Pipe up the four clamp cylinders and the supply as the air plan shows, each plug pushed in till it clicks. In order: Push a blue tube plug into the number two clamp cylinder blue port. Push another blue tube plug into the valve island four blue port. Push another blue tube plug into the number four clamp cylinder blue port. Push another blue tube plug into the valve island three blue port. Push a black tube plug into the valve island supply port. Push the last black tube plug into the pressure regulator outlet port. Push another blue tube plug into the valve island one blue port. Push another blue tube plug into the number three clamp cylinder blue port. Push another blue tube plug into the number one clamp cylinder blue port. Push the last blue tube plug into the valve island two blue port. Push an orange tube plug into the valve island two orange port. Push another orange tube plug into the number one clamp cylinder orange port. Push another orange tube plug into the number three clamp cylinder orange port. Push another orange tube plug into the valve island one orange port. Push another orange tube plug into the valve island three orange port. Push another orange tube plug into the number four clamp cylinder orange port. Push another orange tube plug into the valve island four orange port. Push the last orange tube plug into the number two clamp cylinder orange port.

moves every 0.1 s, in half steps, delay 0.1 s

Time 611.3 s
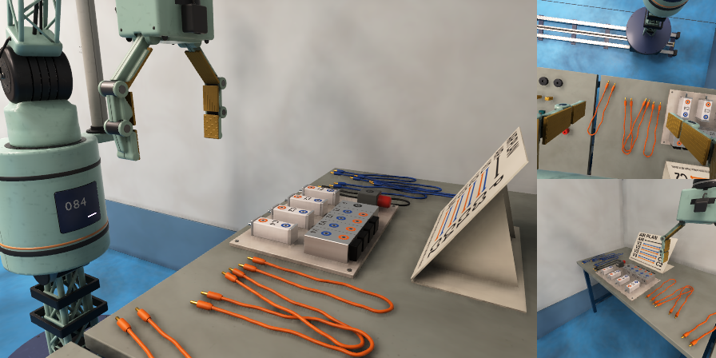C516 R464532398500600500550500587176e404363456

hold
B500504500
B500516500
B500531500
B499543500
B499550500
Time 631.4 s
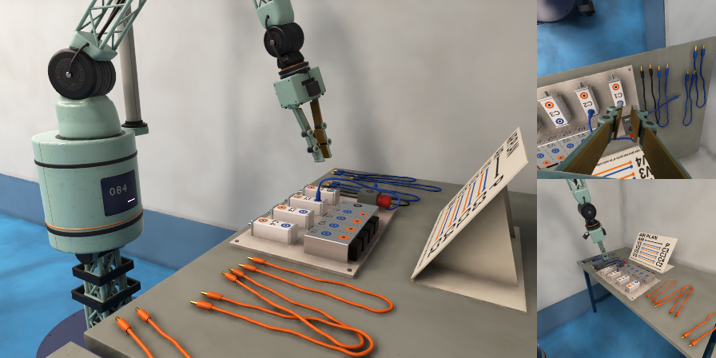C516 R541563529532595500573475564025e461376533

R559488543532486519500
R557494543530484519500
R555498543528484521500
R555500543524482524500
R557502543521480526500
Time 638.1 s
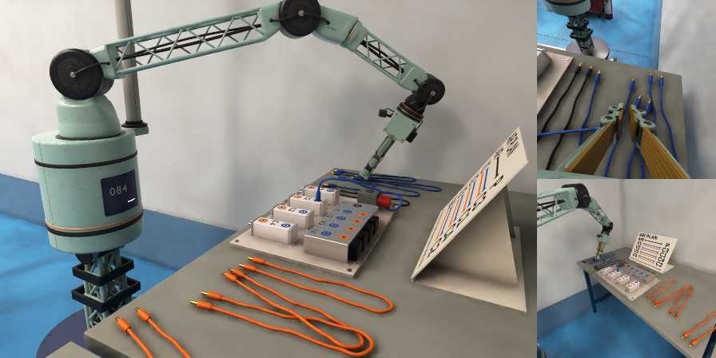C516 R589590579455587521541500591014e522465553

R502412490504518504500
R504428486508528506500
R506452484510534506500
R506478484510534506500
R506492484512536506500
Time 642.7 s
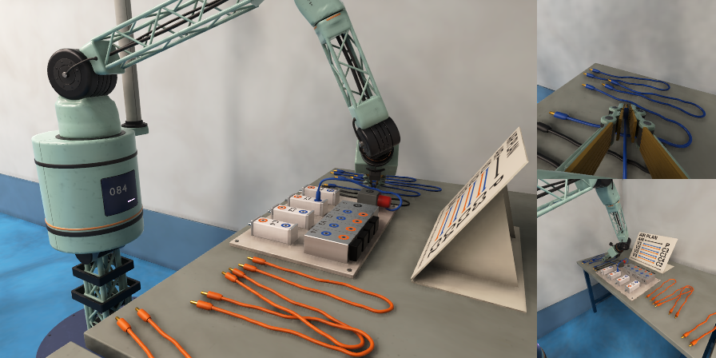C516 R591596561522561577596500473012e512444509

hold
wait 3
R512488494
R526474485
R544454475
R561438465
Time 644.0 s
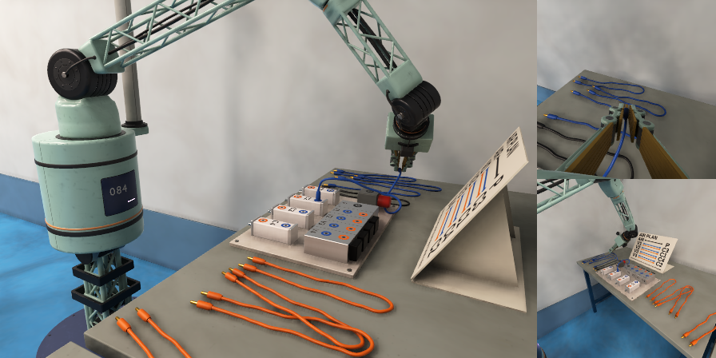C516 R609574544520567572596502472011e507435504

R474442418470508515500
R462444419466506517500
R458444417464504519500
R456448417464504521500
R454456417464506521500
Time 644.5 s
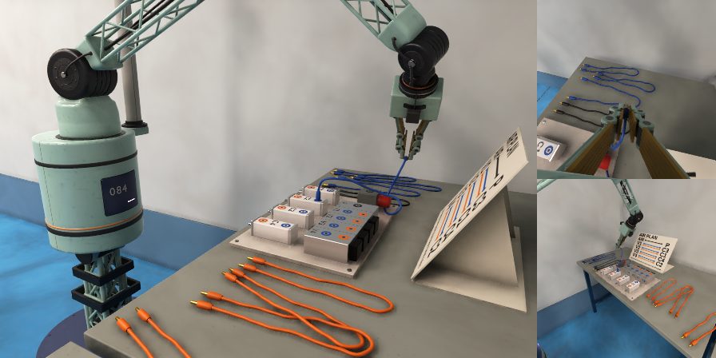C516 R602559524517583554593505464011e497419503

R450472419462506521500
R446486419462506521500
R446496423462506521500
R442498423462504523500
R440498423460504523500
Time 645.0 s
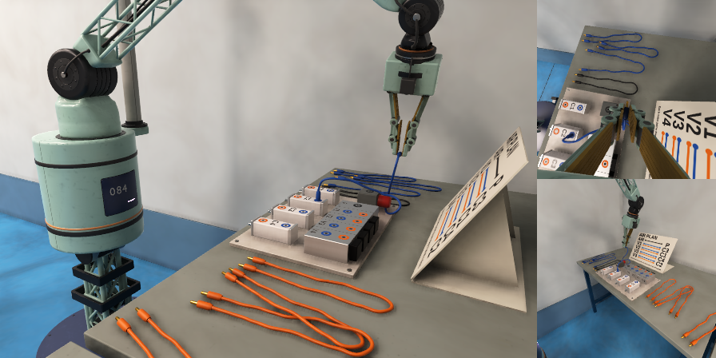C516 R587552499504597524589508455012e488406506

R438502423460506521500
R435502425460506521500
R433502425460506521500
R431504429460506523500
R429506431462506523500
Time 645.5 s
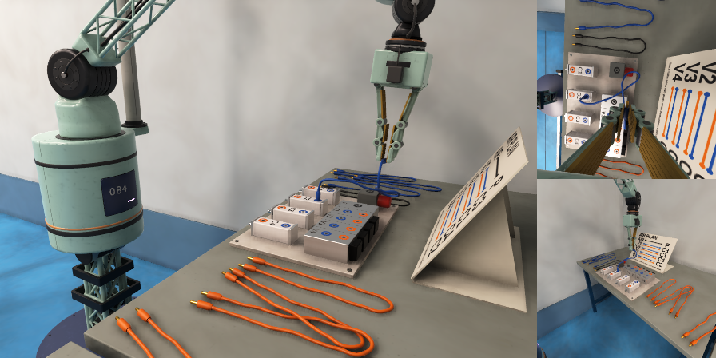C516 R572552480490599497585507448011e486402508

R427506431462506523500
R423506431462506523500
R421508434462506521500
R419512436462506521500
R423530439466506519500
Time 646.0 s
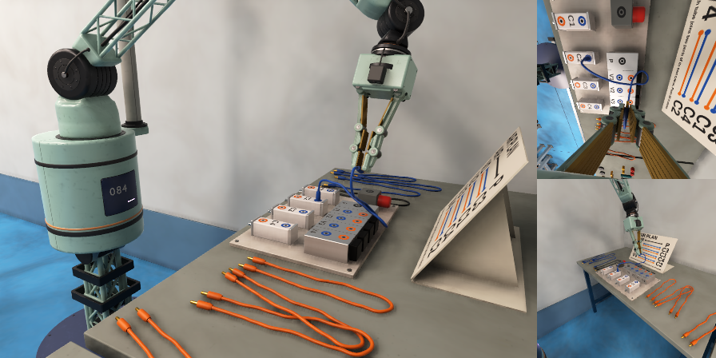C516 R553553461473591468581503441011e486402510

R433552447472504517500
R449570459482502512500
R465574471490500508500
R480564480
R486548488
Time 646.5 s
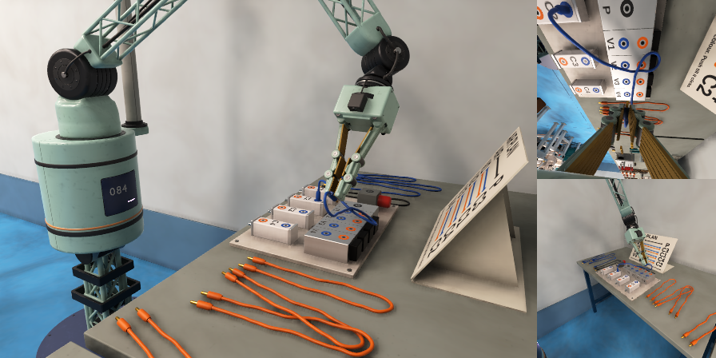C516 R538567448462580453578500438011e493412507

R492526494
R496512498
hold
hold
hold
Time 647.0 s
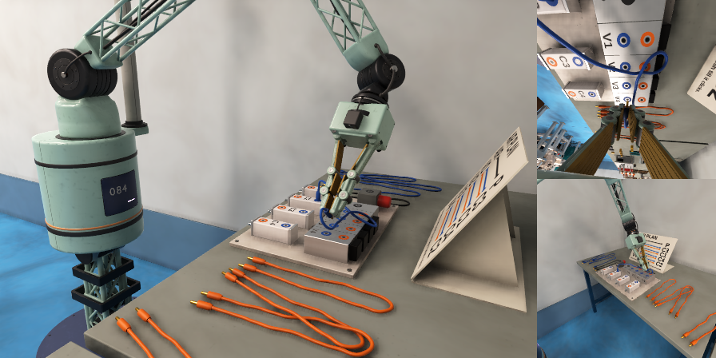C516 R536574446462579452579500438011e495415505

hold
hold
R500512500
R498522500
R500528500
R500526502
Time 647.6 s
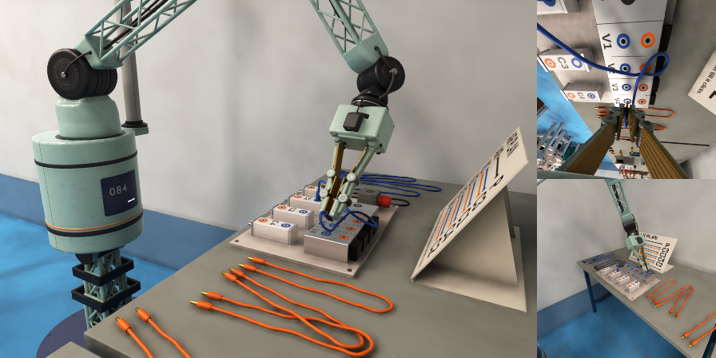C516 R536576446462579452579500438011e496417505

R500518502
hold
hold
hold
R500500498506500494500
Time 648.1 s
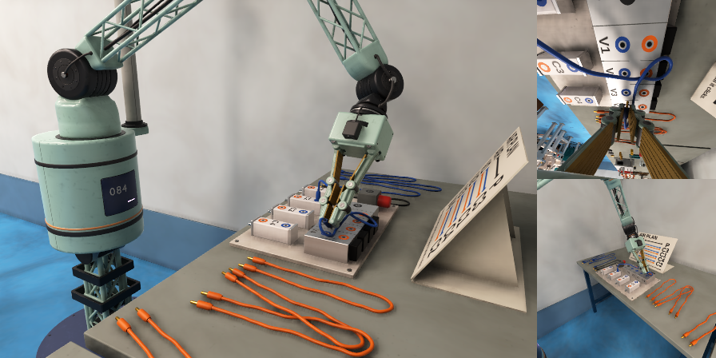C516 R536580446462579452579500438011e497419505

R500500498514500490500
R498500498518500488500
R500502498518502488500
R500506500512502492500
R500510498
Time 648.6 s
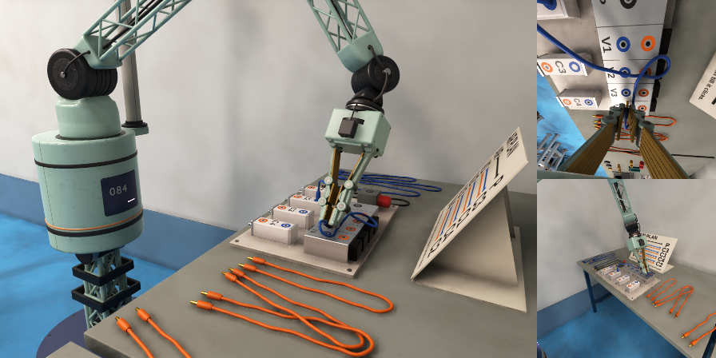C516 R535580446469587461578500438011e492413500

R500514500
R500518500
hold
R500518500
hold
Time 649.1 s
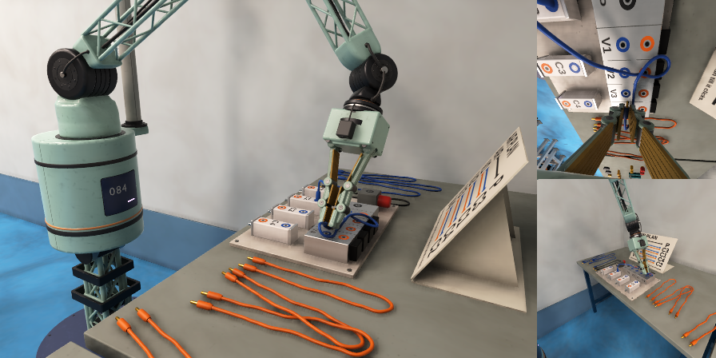C516 R535581446470588462578500438011e492413499

hold
R500510500500500500500
R500502500500500500514
R500500500500500500506
hold
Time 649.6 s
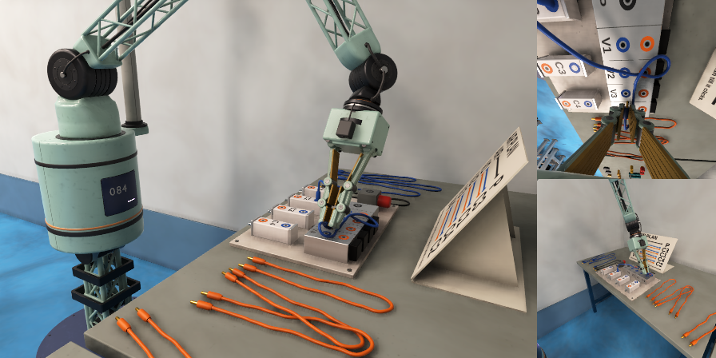C516 R535581446470588462578500438011e492413500

hold
hold
hold
R498502498
R494496490
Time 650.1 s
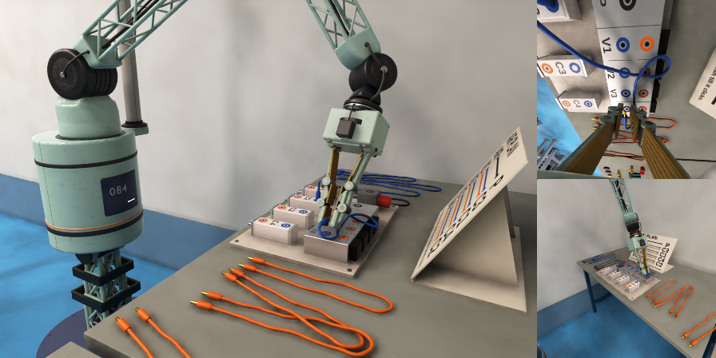C516 R535581446470588462578500438017e492413499

R488492482500500500483
hold
R496498496
hold
hold
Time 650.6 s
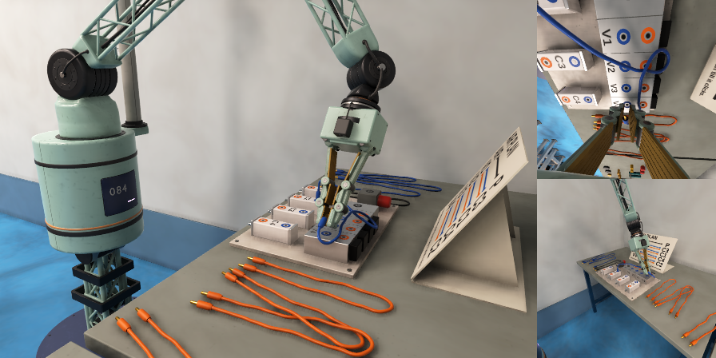C516 R534580444471588462578500438011e490411498

hold
hold
R500510500
R500520500
R502518498
hold
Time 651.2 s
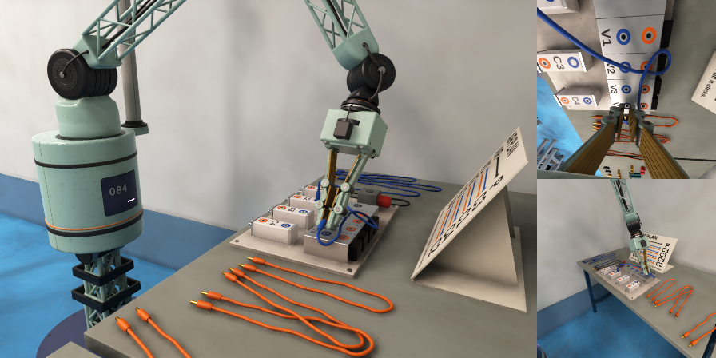C516 R534582444470588462578500438011e491413498

hold
R498502500
hold
hold
R498500500500500502514
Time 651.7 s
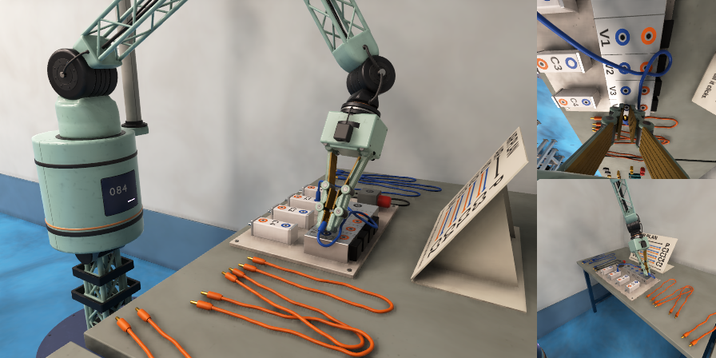C516 R534582444471588462578499438011e491413498

R500500500500500502507
hold
hold
R500500500
R500490500
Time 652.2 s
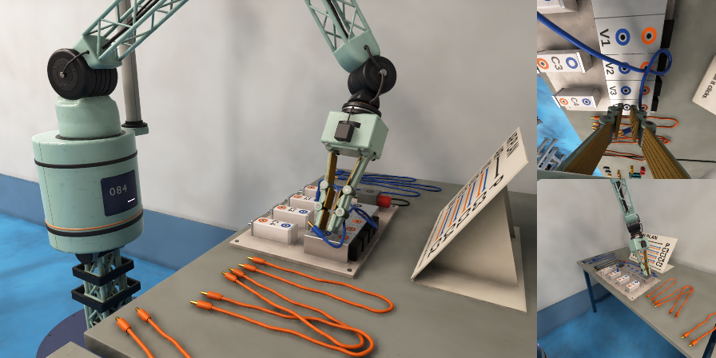C516 R534582444470587462578500438018e492414498

R500480500502500500482
R498484500
R500494498500500500500
hold
hold
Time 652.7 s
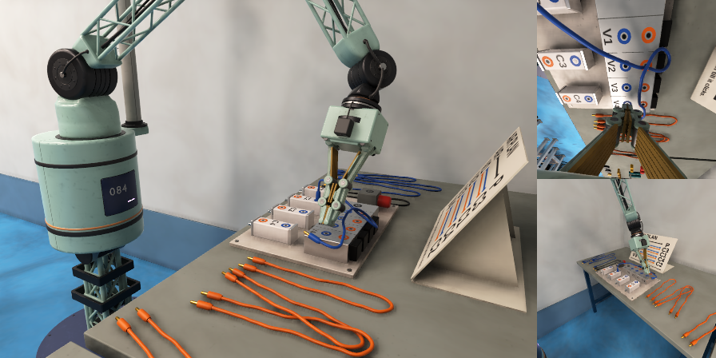C516 R534579443470588463579501438000e490412498

hold
hold
hold
hold
hold
